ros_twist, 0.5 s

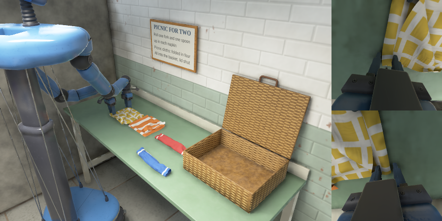R 617 -191 840, -5 -3 -100, 60 80 -5, 35. L 497 -112 842, 5 -10 -99, -56 -83 6, 33. Base. Camera -1054 -1033 1772, 84 27 -47, 29 -96 -3

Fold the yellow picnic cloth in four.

right_twist: {linear: {x: 0.000, y: -0.001, z: -0.005}, angular: {x: 0.00, y: 0.00, z: 0.00}}
right_gripper: {position: 0.035}
left_twist: {linear: {x: 0.001, y: -0.001, z: -0.006}, angular: {x: 0.00, y: 0.00, z: 0.00}}
left_gripper: {position: 0.033}
cmd_vel: {linear: {x: 0.000, y: 0.000}, angular: {z: 0.000}}
